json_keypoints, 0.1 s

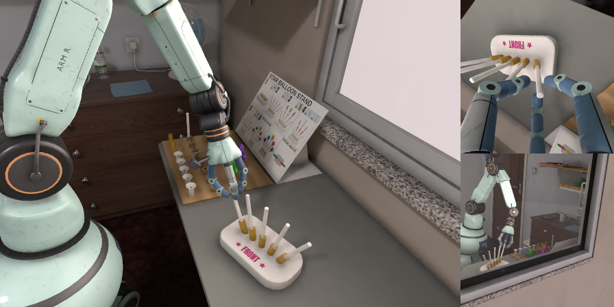R 320 -203 143, -7 -41 -91, 61 70 -36, 25, tips 0 -20 146, 17 10 146, -18 11 147. Base. Camera -148 -546 652, 66 51 -56, 62 -78 3
{"arm": {"points": [328.4, -153.9, 251.9, 306.1, -219.0, 151.0, 333.7, -187.4, 134.7], "thumb": [0.0, -20.4, 146.1], "index": [17.3, 10.3, 146.2], "middle": [-18.1, 10.7, 146.8]}, "base": [0.0, 0.0, 0.000]}

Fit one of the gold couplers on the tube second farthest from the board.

{"arm": {"points": [331.7, -139.0, 278.1, 308.7, -204.3, 177.4, 337.1, -171.9, 160.5], "thumb": [0.0, -21.2, 146.1], "index": [18.8, 10.7, 146.7], "middle": [-19.1, 11.1, 146.8]}}
